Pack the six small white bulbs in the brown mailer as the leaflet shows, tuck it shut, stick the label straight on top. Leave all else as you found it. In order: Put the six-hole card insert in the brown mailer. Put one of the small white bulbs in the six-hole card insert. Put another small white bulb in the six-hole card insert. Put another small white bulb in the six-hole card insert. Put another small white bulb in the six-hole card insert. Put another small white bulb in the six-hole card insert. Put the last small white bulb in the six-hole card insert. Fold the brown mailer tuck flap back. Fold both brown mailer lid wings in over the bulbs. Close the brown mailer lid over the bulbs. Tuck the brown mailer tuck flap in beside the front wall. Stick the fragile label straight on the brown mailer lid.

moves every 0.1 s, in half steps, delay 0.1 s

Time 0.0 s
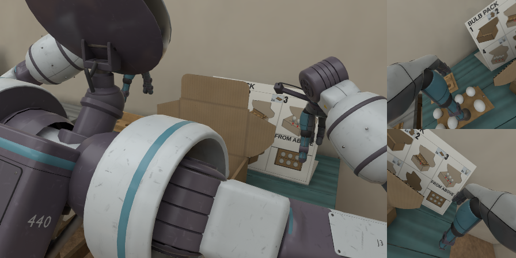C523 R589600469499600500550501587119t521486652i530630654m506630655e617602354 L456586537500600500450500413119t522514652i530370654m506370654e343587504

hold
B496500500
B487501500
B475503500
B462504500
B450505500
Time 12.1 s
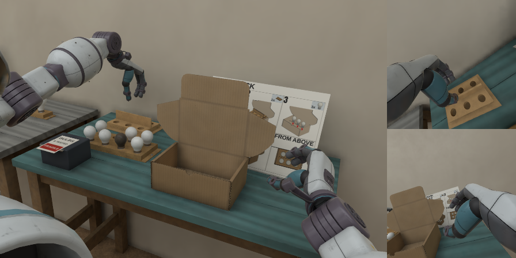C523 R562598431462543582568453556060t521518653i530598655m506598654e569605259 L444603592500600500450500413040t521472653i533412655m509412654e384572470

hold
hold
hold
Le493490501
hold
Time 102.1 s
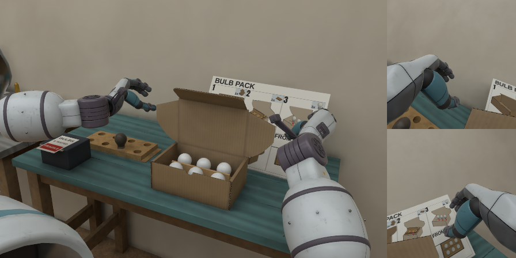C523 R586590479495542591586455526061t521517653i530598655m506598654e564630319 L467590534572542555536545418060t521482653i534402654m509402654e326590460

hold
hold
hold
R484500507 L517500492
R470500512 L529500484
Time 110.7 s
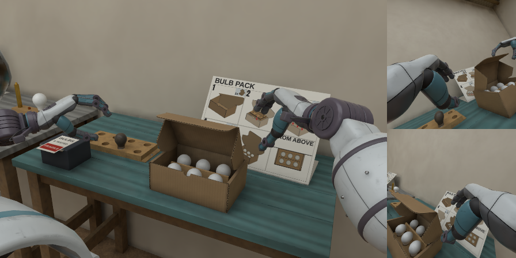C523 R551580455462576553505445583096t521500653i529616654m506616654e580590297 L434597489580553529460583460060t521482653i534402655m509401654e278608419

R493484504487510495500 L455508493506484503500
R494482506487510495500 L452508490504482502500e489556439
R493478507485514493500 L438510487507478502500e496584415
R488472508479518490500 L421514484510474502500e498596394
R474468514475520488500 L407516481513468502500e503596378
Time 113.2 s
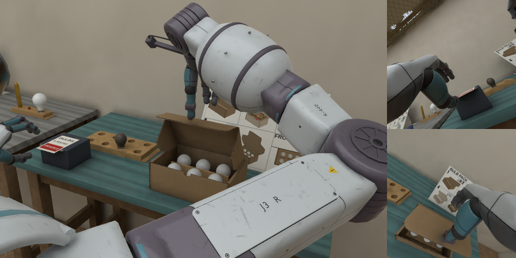C523 R511575473502600505544495589096t521500653i529616654m506616654e564558359 L383611486538541583483591463053t521479653i534406655m509405654e295664350

R489550477496500501500e507520490 Lt500490500i500511500m500511500
R488552478496500501500e510516485 Lt500491500i500505500m500505500
R488554478494500503500e507524490 Lt500498500i500505500m500505500
R489552480e507528490 L501504501t500497500m500503500
R493548484503500500500e509528486 L508514506t500500499i500501500m500501500
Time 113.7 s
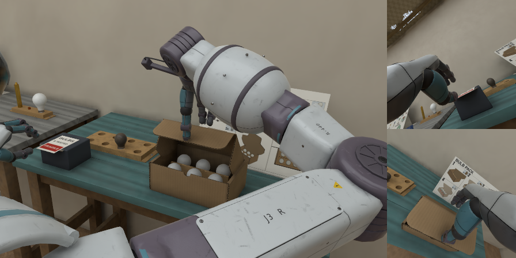C523 R508588467500600500545499590096t521500653i529616654m506616654e566564356 L383611486538541583483591463029t521467653i534418655m509417654e295664350

R496542490509500497500e510522482 L517524509t500495499i500503499m500502499
R503536503504500499500 L522532512t500499500i500501500m500501500
R507534516496500501500t500501500 L522534515t500499500i500501500
R509528521490500504500 L521530519500502500500t500496499i500503499m500503499
R508522520489500505500 L519524520t500502500i500499500m500499500
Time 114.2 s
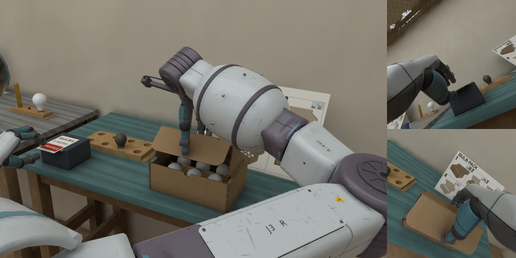C523 R508598467500600501545499589097t521499653i529616654m506616654e568569355 L387618488538541583483591463024t522464653i534420654m509419654e301668350

R508516517489500505500t501502501 L516514523t500498500i500501500m500501500
R509516519489500505500 L515506524t500495500i500502500m500502500
R512518522491500505500t501503501 L511502526t501492498i499504499m499504499
R512520524491500505500t500504501 L509500524t500502501i500498501m500499501
R512524524490500504500t500505501 L507500516i500496501
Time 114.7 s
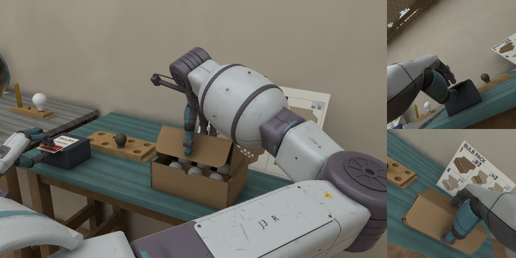C523 R511602472495599491544510589099t522497653i529616654m506617654e565571359 L391620495539541583483591463014t522458651i533424654m509423653e304671356

R512524524490500504500t500504501i501497501
R510518516t500507501i500495501m500498501 Lm500499500
R503512506t500509501i500495501m500497501 Lt500501500
hold
Rm500498500
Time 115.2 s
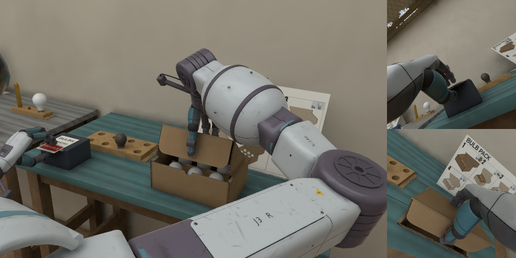C523 R512604475493599487544515589098t522497653i530614655m506616655e563572362 L392620496539541583483591463024t521464653i533420655m509420655e305671358

Rm500497500
Rt500506501
hold
Ri500497500
R500510500499500501500 L500500500t500497500i500504500m500504500
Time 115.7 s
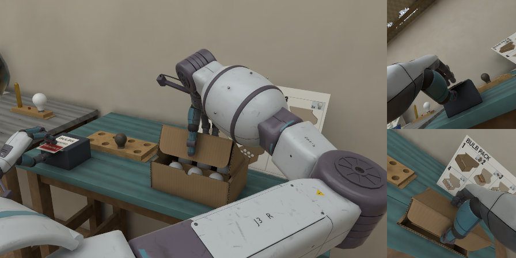C523 R512604475493599487544514589096t522499654i530614655m506616655e563572362 L392620496539541583483591463024t521464653i533420655m509420655e305671358

R500512497504500499500e504500493 L497498497t500495500i500506500m500505500
R499516496507502496500e509502486 L496498496i500506500m500505500
R499518493509502495500 Lt500496500i500506500m500505500
R499520493511500495500 Lt500496500i500506500m500505500
R497520491511500495500 Lt500496500i500506500m500505500
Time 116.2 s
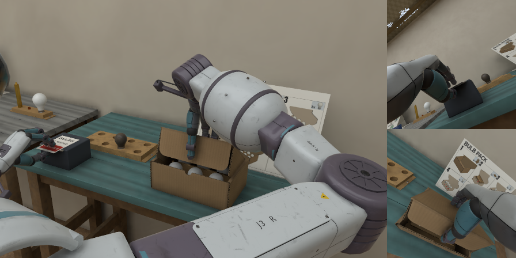C523 R512606475497600494545507589094t521499654i530613655m506615654e564572360 L391620495539541583483591463011t522458653i533427655m509427655e304670357

R497520491511500495500t501504500m500499500 L501500501t500496500i500506500m500505500
R496522493513500493500t501503500i500499500 Lt500496500i500506500m500505500
R496522493513500493500m500499500 Lt500496500i500502499m500505500
R497522491513500493500t501502500i500500501m500501500 Lt500498499i500503499m500501499
R497520491511500495500t501501500 Lt500494498i499505498m500502498
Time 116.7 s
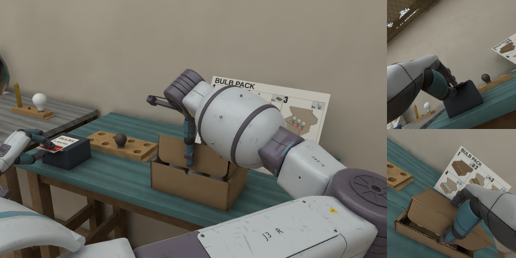C523 R511609473503600507545492589095t522499653i530613654m506615654e567576355 L391619495539541583483591463001t522454654i534433655m509433655e304670358

R496518490511500495500 Lt501491497i498507498m499504497
R493514487511502495500t500501501e507506485 Lt501490497
R492508483511502495500t500504501i500497500m500499500 Lt501491497
R489500480509500495500t500507501i499495500m500497500
R489496480506500497500 Li499507497m500504498
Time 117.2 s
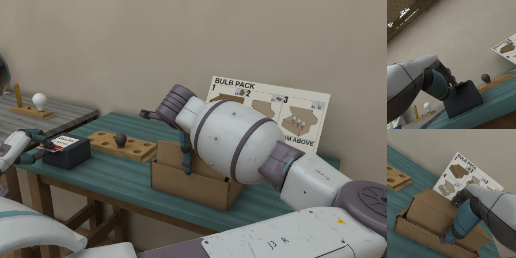C523 R510611471509598518545480587097t522498653i530615655m506616654e569578351 L391619495539540583483591463000t522452653i533434655m509433654e304670358

R490492484500500500500i500495500
R495486489489500505500t499504500m500498500
R493480490483500508500i500496500
R492478486481500509500t499496499i500504500m500502500
R484476469487500507500i500506500e501474499
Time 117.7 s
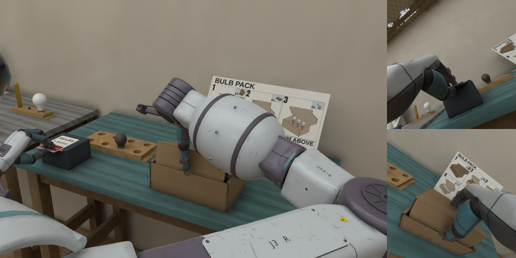C523 R508608467506599513545486588087t521505654i530611655m506613654e569577351 L391619495539540583483591463000t522452652i534434655m509433654e304671358

R481476460493500504500
R487484471i500501500
hold
hold
L500500500500500500500
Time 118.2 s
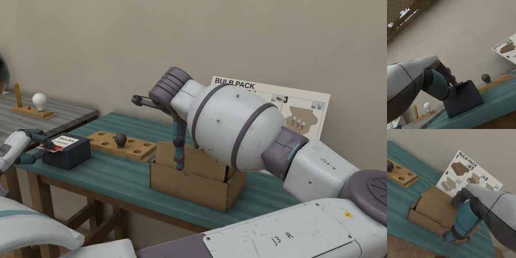C523 R505604460503600508545491589096t521500653i530616655m506615654e570573350 L391619495539540583483591463000t522452652i534434655m509433654e305670357

R500500500
hold
hold
hold
R487510471 L501504501
R476520449 L501508501499498501500
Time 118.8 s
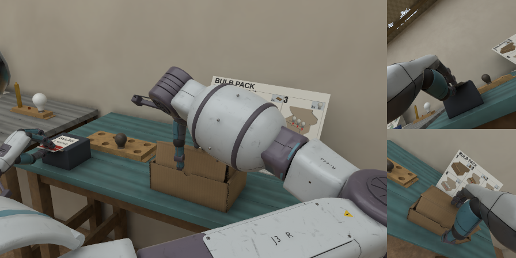C523 R505604460503600508545491589096t521500653i530616655m506616654e570573350 L391619495539540583483592463000t522452652i534434655m509433654e305671357

R477532453
R488540476499500499500i500499500
R496544493m500497501e502514496
R497540497e502512496
R497536497m500497500e502514496
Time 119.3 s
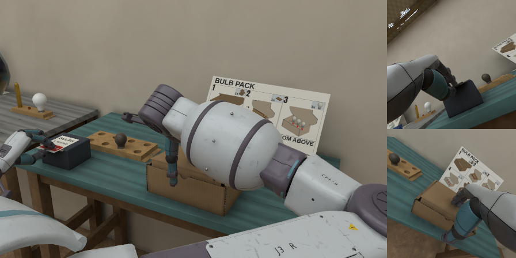C523 R501612452505600509545490589096t521500653i530616655m506617655e571577346 L391620495538540583484592463000t522452652i534434655m509433654e306671357

R497532497m500497500
R499522499
Rm500497501
hold
Rm500496501
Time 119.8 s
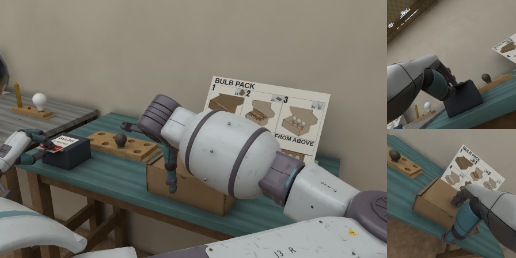C523 R501616452505599510545489589096t521500653i530616655m506617654e571579346 L391620495538540583484592463000t522452652i534434655m509433654e306671357

hold
hold
R502486493t501502500 L500492500
R505458485t501506501i500496500m500494501 L500480497
R510432482497494503500t500509500i500493500m500493500e510462479 L499470496
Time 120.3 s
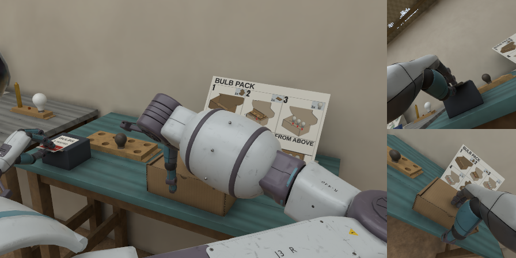C523 R501614451505599509545490589094t521501653i530616655m506614655e572579345 L391619495538541583484591463000t522452652i534434655m509433654e305671357

R516428485499486501500t500511500i500490500m500492500 L496464493
R527448499501476501500t500511500i500490500m500491500 L497454491
R538478514501468501500t500510500i500490500m500490500 L499448496
R542494524501462501500t500510500i500489500m500489500 L504432502
R543496525503460500500t500509500i500489500m500489500 L508420503
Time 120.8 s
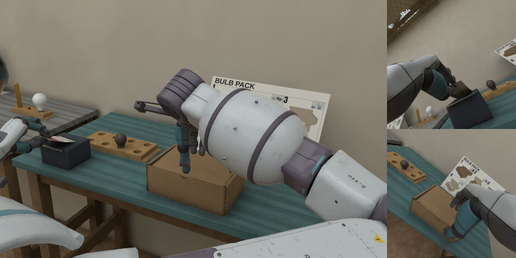C523 R507601450503599510527490596064t521517653i530600655m506601655e575573337 L390608494538541583483591463000t522451652i534436654m509434654e301668363

R542494524504460502500t500509500i500489500m500489500 L530422505500502500500
R541492522504462502500t500509500i500489500m500489500e509504466 L556434504
R542494524504462502500t500509500i500494500m500494500e509502469 L588458502501502501500
R543496525504460502500t500503500i500494500m500494500 L605480500501504501500e573522579
R545494524504460502500t500503500 L613492497e588526569
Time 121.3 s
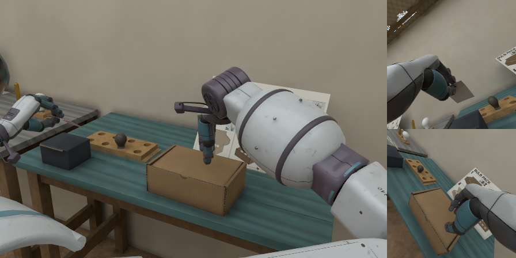C523 R517600456498599512493488599035t522530653i530585655m506585655e578575328 L404592495539541582482591463000t522451652i534436654m509434654e304665384

R542494524504462502500t500500499i500498500m500499500 L613494494500504500500
R542494524503462500500t500505499i500497499m500498499 L613494491
R542494524501460501500t500502500i501500500m500500499 L612496487500504500500
R540494525501460501500t500501500i500498500m500499500 L612498481500504500500
R542494524503462500500t500504499i500497499m500498499 L609500476500504500500
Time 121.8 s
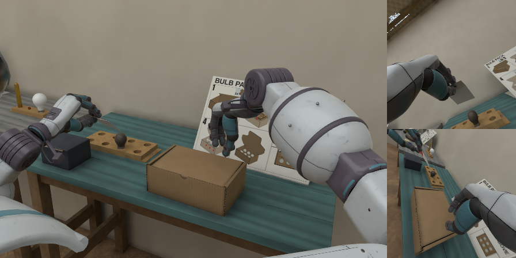C523 R528598462493599513459485590028t522533653i530581654m506582654e578577328 L433591493540541582481591464000t522451652i534436654m509434654e331673399

R542496524503462500500t500500501i500501500m500500501 L607500467e606522510
R539494524503464500500m500501500 L606502460e603520498
R532494519503470500500t500498501 L603504454500502500500e605520488
R524496513501478499500 L602504450e605520480
R511500506500488500500 L600502446e585510491
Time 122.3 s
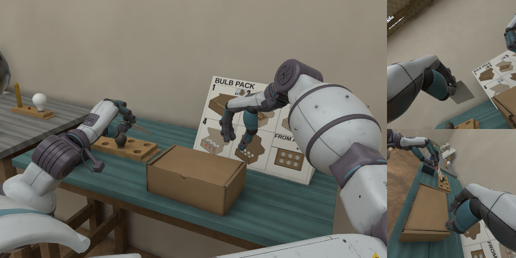C523 R537596468488598513433482573029t522533654i530582655m506582654e575580337 L460592483541541581481591464000t522451652i534436654m509434654e359678401

R503498503 L599502447500502500500e565496510
L597504448e543484534
L599504447e538476549
L599506450e541470552
L594508451e538466557
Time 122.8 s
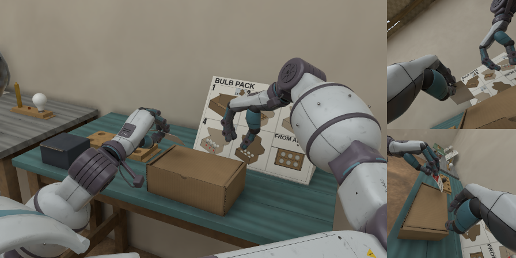C523 R538596468488598513431482570029t522533654i530582655m506582654e574580340 L486593469542541581481591464000t522451652i534436654m509434654e377677404

L579516458e527470549
L562528466e515478536
L546534476e502484526
L534532484e501492513
L519522491e501498501
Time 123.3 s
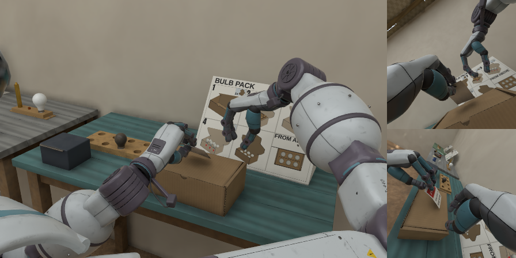C523 R538596468488598513431482570029t522533654i530582655m506582654e574580340 L503599461542541581481591464000t522451652i534436654m509434654e383671414

hold
L500500500
L499500501500500500500
hold
hold
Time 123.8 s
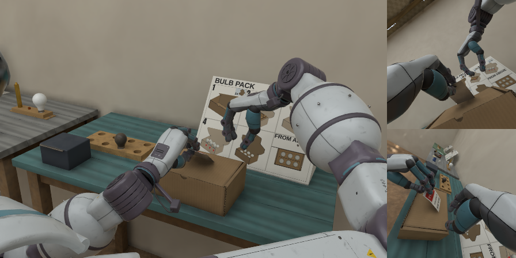C523 R538596468488598513431482570029t522533654i530582655m506582654e574580340 L504601460542541581481591464000t522451652i534436654m509434654e384670415

L503498509499498496500
R497502500 L505498517497494494500
R480508505497494497500 L505500520494492494500e517496503
R460518513496490493500 L504502516494492494500e511490514
R437526521493484490500 L501510510493496498500e504488518
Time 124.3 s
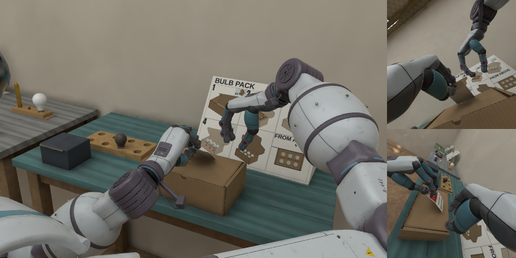C523 R535597469488599511429484569029t522533654i530582655m506582654e573580340 L505600463540542581486591461000t522451652i534436654m509434654e386670414

R427530522492482488500 L499518501490500501500e497490517
R423532524490482487500 L499522496490500504500e496496507
R426530521490482487500 L499524493489500505500e500502497
R436530517492484491500 L499526493489500505500
R449530513493488493500 L499524493489502505500
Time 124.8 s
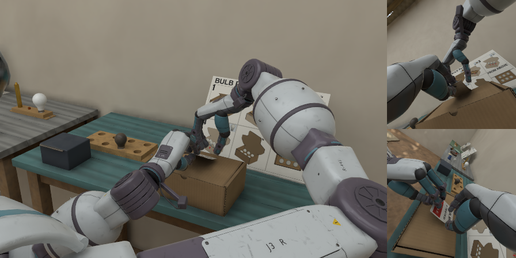C523 R517605474498600503418497557029t522533654i530582655m506582654e567580354 L505606463539549578484587453000t522451652i534436654m509434654e386669417

R469530502496492496500 L500524494489502505500
R482528495 L500520494490500504500
R496526493e504508490 L502512496494500503500
R499524496 L502504496
R501520499
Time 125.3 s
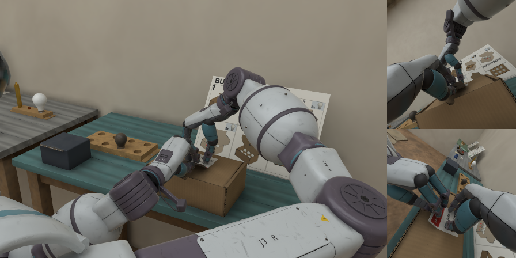C523 R511612474500600500416500554029t522534653i530582655m506582654e565582359 L505611461537556574481583447000t522451652i534436654m509434654e386670414

R500524500
R501522501
R501522501t499501499
hold
Rt498501499 L500496500
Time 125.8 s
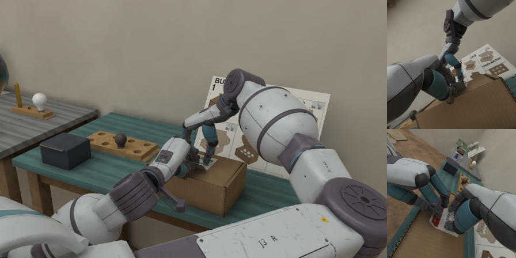C523 R511613474500600500416500554029t522533653i530582654m506582654e565582358 L505612461537556574481582447000t522453653i533437654m509434654e386670414

Rt499502500
Rt499505500i500498500m500499500 Lt501493498i499503499m500502499
Rt500509499i500496499m500498500 L500496497t500498500i500501500m500501500
Rt500510498i500494499 L499496496t500501500i500499500m500499500
Rm500498500 L499496496
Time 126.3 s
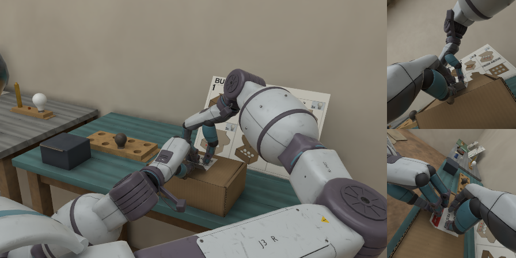C523 R511613474500600500416500554027t522534653i530580654m506581654e565582358 L505611461537556574481582447000t521454653i533437654m509434654e386670414

Rt500506499i500499500m500499500 Lt501500499i500498500m500498500
Rt499501500i500502500 L499496496i500498500m500498500
Rt499498501i500504501m500502501 L499496496t500501499i500496500m500496500e500496506
Rt499497501 L499496496t500504499i500491500m500493500e497492514
Rt499496501i500504501m500502501 L497496494t500505500i500491501m500494501e495488521
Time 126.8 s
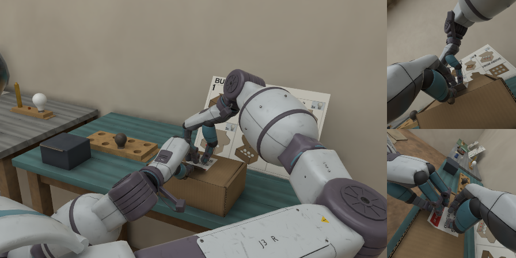C523 R511613474500600500416500554018t522540652i530577653m506579653e565582358 L504611461537556574481583447006t521458653i533433654m509430654e386670414

L497496494t500505500m500496501e497492514
L497496491e500496506
Rt499495501i500504501m500503501 Lt499504500i500499500m500499500
L497496491i500499500
hold
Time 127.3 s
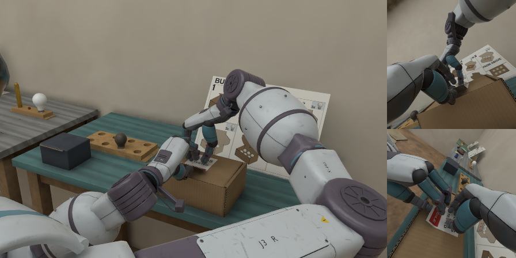C523 R511613474500600500416500554019t522539652i530578653m506579653e565582358 L504611460537556574481583447016t522461653i533425655m509425654e385669417

L499496493
Ri500504501 L497498491
L497498491
L497498491t499501501
hold
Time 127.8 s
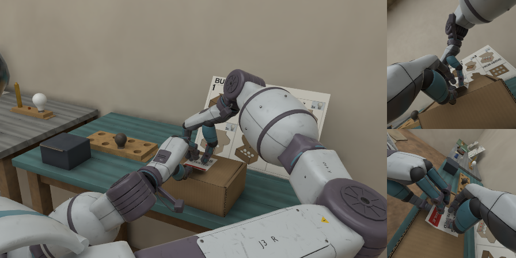C523 R511613474500600500416500554019t522539652i530578653m506580653e565582358 L504610459537556574481583447018t522463653i533425655m509425654e385669417

L499496493e500494508
L499498493e495488518
L497498494e497490514
L497496494t500500499e500496506
Lt500499499
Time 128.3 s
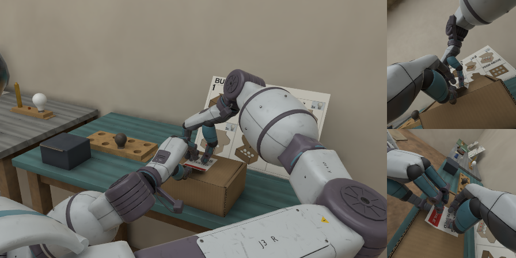C523 R511613474500600500416500554019t522539652i530578653m506580653e565582358 L503610458537556574481583447018t521463654i533425655m509425654e384667419

L497496494
hold
L499496493t500497499
L497498494
L499500499t500498500
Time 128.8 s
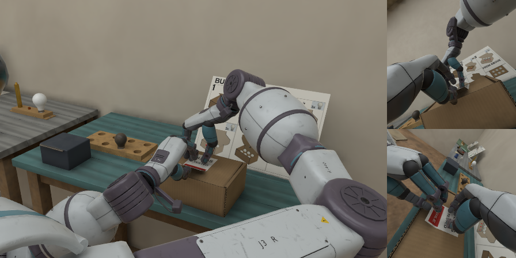C523 R511613474500600501416500554020t522539652i530578653m506580653e565582358 L503609457538556574481583447017t521462653i533425655m509425654e385667419

L500500500t500498500
hold
L501500499
L499500499
L499500499
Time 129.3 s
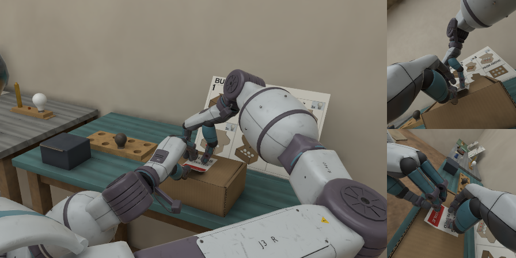C523 R511613474500600501416500554020t522539652i530578653m506580653e565582358 L502609456537556574481583447015t521460653i533425655m509425654e385667419

L499502499
L500500497
L499500496
L497498494
L496498493
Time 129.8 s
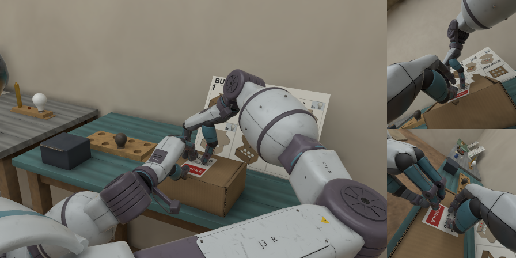C523 R511613474500600501416500554020t522539652i530578653m506580653e565582358 L502608455537556574481583447015t521460653i533425655m509425654e385668418

hold
hold
L501502501
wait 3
L503504503
hold
hold
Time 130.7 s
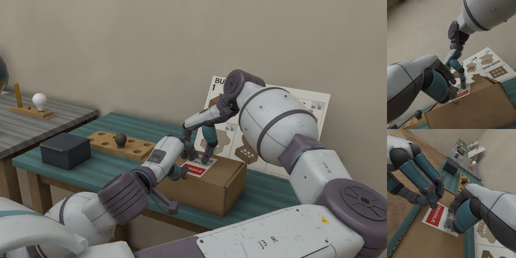C523 R511613474500600501416500554020t522539652i530578653m506580653e565582358 L501608454537556574481583447015t521460653i533425655m509425654e385668418

hold
R497518494 L478496494501502504500t500504500i500496500m500495500e477496511
R496518487 L452488488503506506500t500507500i500492500m500492500e453494517
R493518481 L429480493501510507500t500510500i500489500m500490500e429488527
R492518480 L419476505500516508500t500511500i500489500m500489500e413480533
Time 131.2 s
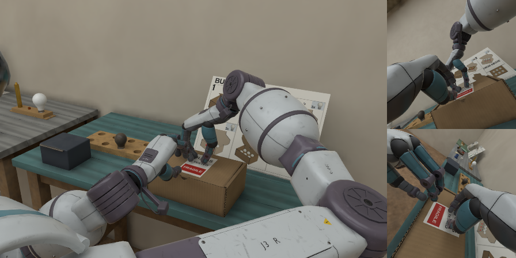C523 R511613473500600501416500554021t520539652i530580654m506581654e565582357 L495606452538556574478583449026t521465653i533419655m509419654e381667420

R493518481 L416470533496520510500t500511500i500490500m500490500e393462550
R493518481i500501501 L418468559490524510500e376442561
R493518481t502498501 L422466577488526508500e364424563
R493518481 L422466580488526508500e354412556
R493518481 L413464572488526508500e343402542
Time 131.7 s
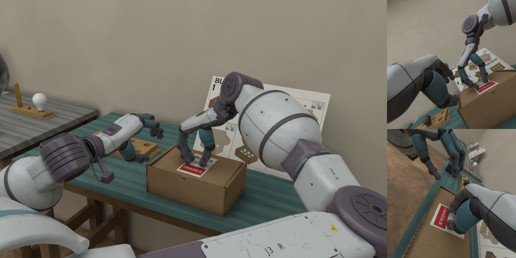C523 R509613468500600501416499554024t519537652i530580654m506582654e567583354 L475598463546563562461577450050t521477653i533407655m509407654e352656432

R492518480t503498501 L410464559488524508500e341396525
R493518479 L425472544489520505500e368410510
R493518479 L448480536491514503500e407432503
R495518480t500499500 L477490522496508501500e450464500
R495516483 L494498511
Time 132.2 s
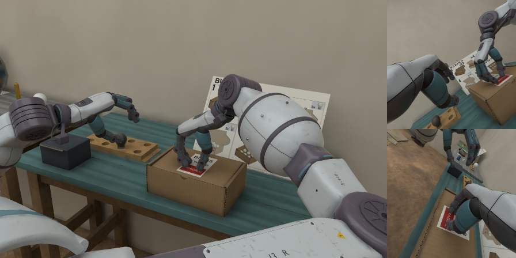C523 R507614464500600501416499554024t520536653i529580654m506582654e569583350 L457592474552571548448571452050t521477653i533407655m509407654e318633438

R493516481
R495516483i500502500
R496516487
hold
hold
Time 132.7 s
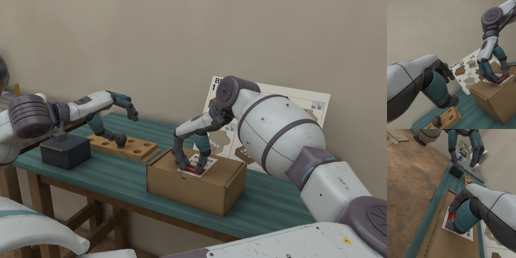C523 R506614460500600501416500554025t519537652i529581654m506582654e570584348 L457591475552571548448571452050t521477653i533407655m509407654e316632438

hold
R505516509t503499500i501500500
R511514520
R516514529
R518514533t499502500i499499500m500500501
R518512533t498504500i499498500m500499500e491496520
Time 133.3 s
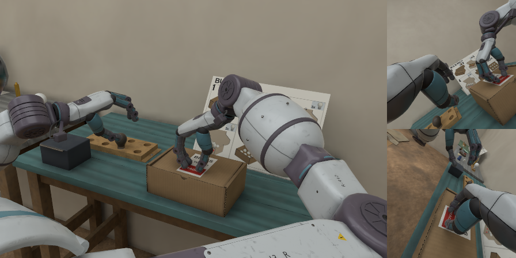C523 R507614464500600500415500553024t524536652i530580654m506581654e569584350 L457591475552571548448571452050t521477653i533407655m509407654e316632438

R516512531t498504500
R518512530t498502500
R518512530t498498501i500501501m500501501
R518512533t497496501i500503501m500502501
R516512531
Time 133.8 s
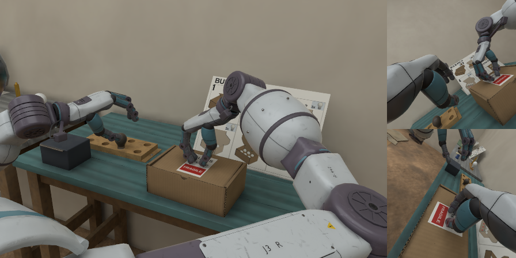C523 R511613471500600500415500553018t524540652i530577654m506579653e566583355 L457591475552571548448571452050t521477653i533407655m509407654e316632438

R518512530t497496501
R515512527t497496501i500503501
R512514519
Rt497496500
hold
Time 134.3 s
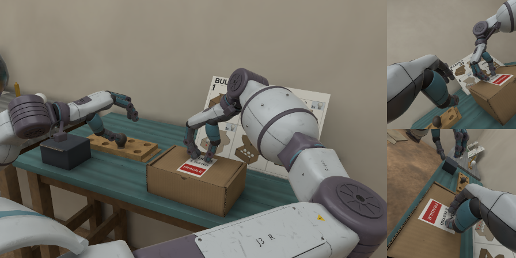C523 R514613476500600500415500553022t524538653i530579654m506581654e564583360 L457591475552571548448571452050t521477653i533407655m509407654e316632438

hold
R504490504m500502500e500488503
R506466503t499495501i500505501m500504501e501474501
R510442496501502499500t499491501i500509500m500508501
R520436481501506501500t500489501i500511500m500510501
